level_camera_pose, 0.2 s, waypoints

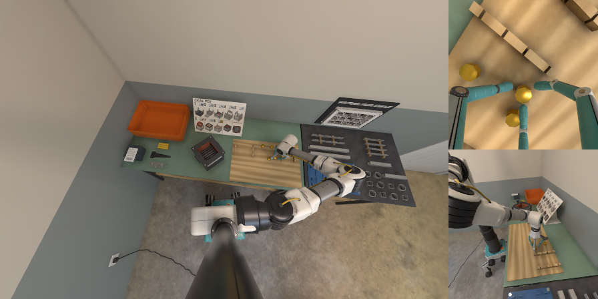R 411 1156 417, 0 100 0, 5 0 -100, 42, tips 0 -27 199, 24 14 200, -23 14 199. Base. Camera 1975, -1 92 39, 100 1 0
R603789354500600500505500400042t500500500i500500500m500500500 B500500500

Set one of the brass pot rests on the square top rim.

R603789354500600500505500400038t500503500i498498500m502498500
